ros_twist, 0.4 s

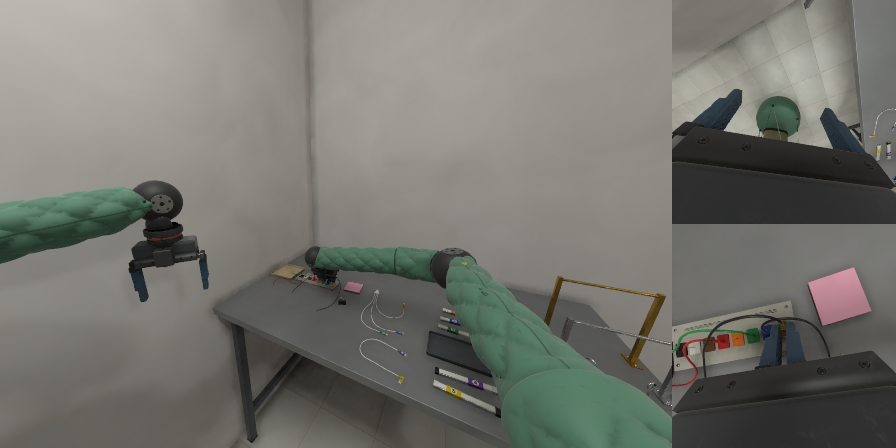R 1014 -429 48, 35 -51 -79, -80 -61 3, 8. L 733 100 294, 0 0 -100, 0 -100 0, 110. Camera 150 -41 585, 87 -41 -27, -43 -90 0

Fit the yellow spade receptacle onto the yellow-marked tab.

right_twist: {linear: {x: 0.003, y: 0.007, z: 0.001}, angular: {x: 0.00, y: 0.00, z: 0.00}}
right_gripper: {position: 0.000}
left_twist: {linear: {x: 0.000, y: 0.001, z: 0.000}, angular: {x: 0.00, y: 0.00, z: 0.00}}
left_gripper: {position: 0.110}
